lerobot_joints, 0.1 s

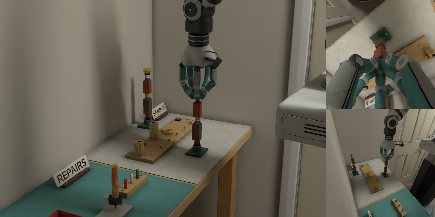R joints 8 21 118 0 40 -15, 511 -62 189, 0 0 -100, 99 13 0, 10, tips 0 -13 146, 12 -4 146, 8 11 146, -8 11 146, -12 -4 146. Torso joints 825. Camera -236 1257 683, 52 -79 -34, -84 -55 0
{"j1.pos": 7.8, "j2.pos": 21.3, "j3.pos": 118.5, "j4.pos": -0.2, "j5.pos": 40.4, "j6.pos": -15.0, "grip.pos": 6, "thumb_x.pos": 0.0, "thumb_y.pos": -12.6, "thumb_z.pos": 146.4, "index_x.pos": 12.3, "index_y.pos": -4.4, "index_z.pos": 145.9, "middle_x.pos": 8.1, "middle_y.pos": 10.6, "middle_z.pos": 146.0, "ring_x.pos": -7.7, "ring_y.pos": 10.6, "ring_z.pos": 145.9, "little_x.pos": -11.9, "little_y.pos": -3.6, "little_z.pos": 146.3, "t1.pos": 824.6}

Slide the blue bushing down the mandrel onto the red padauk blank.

{"j1.pos": 7.8, "j2.pos": 22.7, "j3.pos": 118.7, "j4.pos": -0.1, "j5.pos": 38.8, "j6.pos": -15.0, "grip.pos": 0, "thumb_x.pos": 0.0, "thumb_y.pos": -8.1, "thumb_z.pos": 144.0, "index_x.pos": 6.8, "index_y.pos": -2.9, "index_z.pos": 142.9, "middle_x.pos": 3.6, "middle_y.pos": 6.2, "middle_z.pos": 143.1, "ring_x.pos": -3.7, "ring_y.pos": 6.1, "ring_z.pos": 142.9, "little_x.pos": -6.0, "little_y.pos": -2.1, "little_z.pos": 142.8, "t1.pos": 824.4}
